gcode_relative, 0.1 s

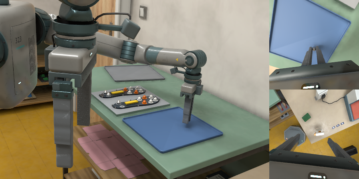R 394 -457 320, 0 0 -100, 0 -100 0, 128. L 700 236 42, 0 -1 -100, 40 92 0, 17. Base. Camera 503 -921 595, -2 93 -36, 100 5 7

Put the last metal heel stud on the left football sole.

T2 G91 G1 X-17.7 Y8.4 Z2.4 A-0.1 B0.1 C5.2 S0.0
